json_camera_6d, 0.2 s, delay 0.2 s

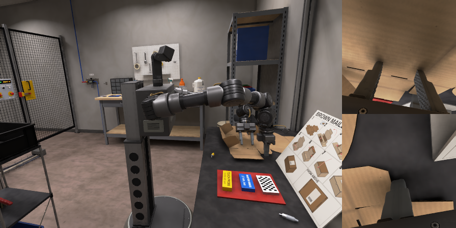R 506 211 982, 10 97 23, -17 24 -96, 0. L 459 175 1117, -5 93 -37, 99 -1 -17, 51. Base. Camera 476, -5 -97 -24
{"right": {"position": [0.506, 0.211, 0.982], "rotation": [0.980, -0.060, -0.188, -0.169, 0.242, -0.956], "gripper": 0.000}, "left": {"position": [0.459, 0.175, 1.117], "rotation": [0.162, 0.373, 0.914, 0.985, -0.011, -0.170], "gripper": 0.051}, "base": [0.000, 0.000, 0.000]}

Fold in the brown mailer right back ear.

{"right": {"position": [0.508, 0.192, 0.990], "rotation": [0.968, -0.113, -0.222, -0.155, 0.423, -0.893], "gripper": 0.000}, "left": {"position": [0.459, 0.189, 1.120], "rotation": [0.164, 0.358, 0.919, 0.985, -0.012, -0.171], "gripper": 0.051}, "base": [0.000, 0.000, -0.001]}
